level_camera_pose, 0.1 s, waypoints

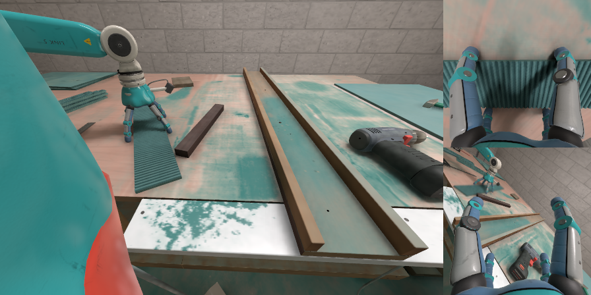R 313 29 50, -55 10 83, 83 14 54, 126, tips 0 -73 123, 72 0 123, 0 72 123, -72 0 123. L -231 236 418, 0 100 1, 94 0 -34, 126, tips 0 77 121, 78 0 120, 0 -77 121, -79 0 120. Camera 244, 0 61 79, 100 0 0
R578507262445510583583514554126t500500500i500500500m500500500r500500500 L442559354500600501594500466126t500500500i500500500m500500500r500500500

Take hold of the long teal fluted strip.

L442559354501600501594500465120t500490502i487500503m500513502r514500503
